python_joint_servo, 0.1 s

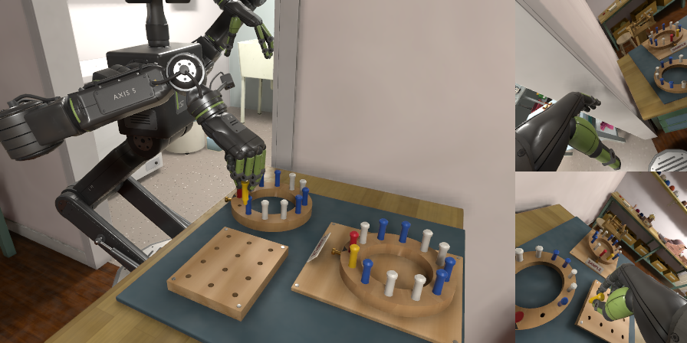R joints -18 88 37 118 73 -78 39, 419 -436 129, 1 0 -100, 97 -22 1, 0, tips 15 36 124, 16 58 125, 7 44 68, -10 40 60, -21 39 54. L joints 140 19 -80 114 107 -98 98, 295 -4 309, 0 0 -100, -100 0 0, 96, tips 15 12 123, 21 -106 124, 4 -106 125, -13 -107 122, -28 -104 102. Torso joints 282. Camera 599 -1012 441, -24 87 -43, 96 26 0
right.servo_j([-0.320, 1.533, 0.639, 2.053, 1.271, -1.362, 0.687])
right.gripper.move(0.000)
right.move_thumb(0.015, 0.036, 0.124)
right.move_index(0.016, 0.058, 0.125)
right.move_middle(0.007, 0.044, 0.068)
right.move_ring(-0.010, 0.040, 0.060)
right.move_little(-0.021, 0.039, 0.054)
left.servo_j([2.444, 0.325, -1.388, 1.988, 1.876, -1.711, 1.705])
left.gripper.move(0.096)
left.move_thumb(0.015, 0.012, 0.123)
left.move_index(0.021, -0.106, 0.124)
left.move_middle(0.004, -0.106, 0.125)
left.move_ring(-0.013, -0.107, 0.122)
left.move_little(-0.028, -0.104, 0.102)
torso.move(0.282)

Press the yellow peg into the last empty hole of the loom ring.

right.servo_j([-0.304, 1.529, 0.633, 2.219, 1.250, -1.404, 0.820])
right.move_thumb(0.016, 0.043, 0.122)
right.move_index(0.017, 0.051, 0.123)
right.move_middle(0.007, 0.043, 0.065)
right.move_ring(-0.010, 0.041, 0.058)
right.move_little(-0.021, 0.040, 0.053)
